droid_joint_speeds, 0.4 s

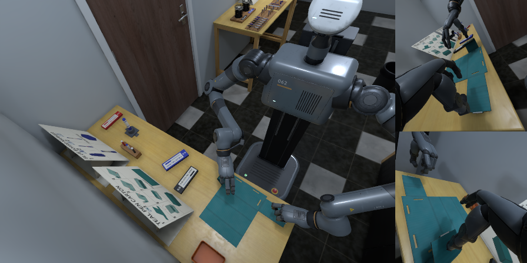R joints 0 46 -36 130 20 -49 21, 474 -102 115, 18 14 -97, 80 56 23, 96, tips 17 -12 122, 29 105 124, 6 107 125, -13 40 66. L joints 42 77 -69 115 116 -27 -57, 467 157 70, 4 -22 -97, -27 94 -22, 26, tips 17 -17 107, 27 -75 109, 6 -44 75, -13 -40 67. Torso joints 666. Base. Camera 791 51 1021, -43 -40 -81, -57 82 -10

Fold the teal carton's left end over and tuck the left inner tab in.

[-0.50, -1.06, 0.04, -0.35, -1.52, 0.13, 0.82, 0.00, 0.000, 0.000, 0.000, 0.001, 0.004, 0.000, 0.000, 0.000, 0.000, 0.000, 0.000, 0.000, -0.04, -0.08, 0.18, -0.30, 0.39, -0.54, -0.73, 0.72, 0.000, 0.000, 0.000, 0.000, 0.000, 0.000, 0.000, 0.000, 0.000, 0.000, 0.000, 0.000, -0.001, 0.000, 0.000, 0.000]
